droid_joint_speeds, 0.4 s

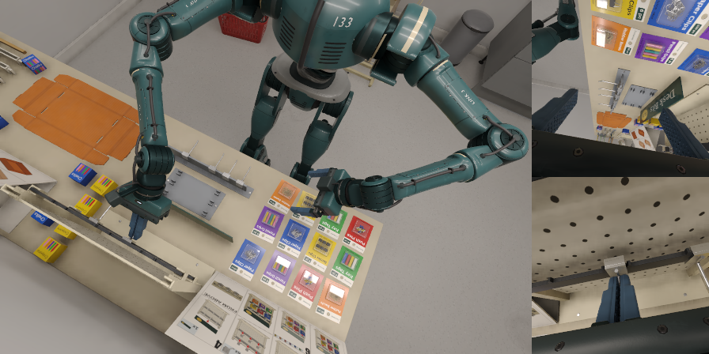R joints 88 21 -102 60 58 -47 -124, 732 -157 182, 70 -1 -72, 1 -100 2, 3. L joints 83 63 -92 109 116 -56 -56, 428 166 189, 1 -63 -77, 100 1 0, 110. Torso joints 437. Base. Camera 739 137 878, -39 -11 -91, -46 88 9

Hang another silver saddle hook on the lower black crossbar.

[-0.05, -0.02, -0.02, -0.04, -0.04, 0.05, 0.03, 1.00, 0.00, 0.00, 0.00, 0.00, 0.00, 0.00, 0.00, 0.00, -0.002, 0.000, 0.000, 0.000]
